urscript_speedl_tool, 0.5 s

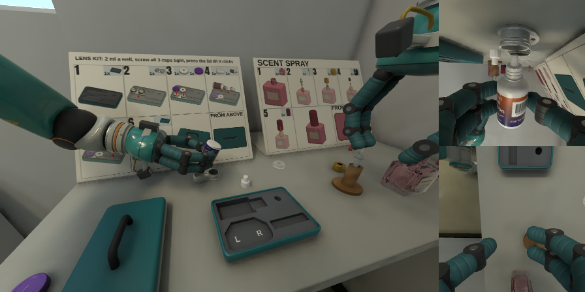R 228 86 181, 0 100 -1, -30 1 95, 32, tips 0 -25 145, 12 24 147, -12 24 147. L -28 151 272, 96 27 11, -11 0 99, 26, tips 0 22 145, 12 -21 146, -12 -21 146. Base. Head -14 26. Camera 216, 0 44 90, 100 0 0

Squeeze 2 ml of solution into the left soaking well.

speedl(in_tool([0.000, 0.000, 0.000, 0.00, 0.00, 0.00]), a=5) # right
rq_move(190) # right
set_thumb([0.000, 0.000, 0.000]) # right
set_index([0.000, 0.000, 0.000]) # right
set_middle([0.000, 0.000, 0.000]) # right
speedl(in_tool([0.000, 0.000, 0.000, 0.00, 0.00, 0.00]), a=5) # left
rq_move(232) # left
set_thumb([0.000, 0.000, 0.000]) # left
set_index([0.000, 0.000, 0.000]) # left
set_middle([0.000, 0.000, 0.000]) # left
set_base([0.000, 0.000, 0.000])
set_head([0.00, 0.00])
